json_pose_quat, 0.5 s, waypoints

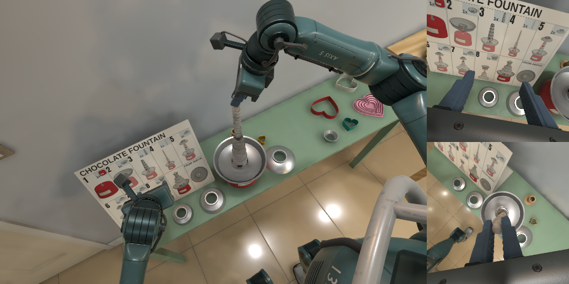R 519 2 479, 24 27 -93, 82 -57 4, 12. L 478 299 318, 64 -3 -77, -4 -100 1, 64. Base. Camera 183 171 918, 50 -13 -86, -44 -89 -13
{"right": {"position": [0.519, 0.002, 0.479], "rotation": [0.065, -0.870, -0.457, -0.171], "gripper": 0.012}, "left": {"position": [0.478, 0.299, 0.318], "rotation": [0.010, 0.940, -0.018, 0.340], "gripper": 0.064}, "base": [0.000, 0.000, 0.000]}

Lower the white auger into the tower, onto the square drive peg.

{"right": {"position": [0.526, -0.002, 0.361], "rotation": [0.083, -0.874, -0.452, -0.160], "gripper": 0.010}}
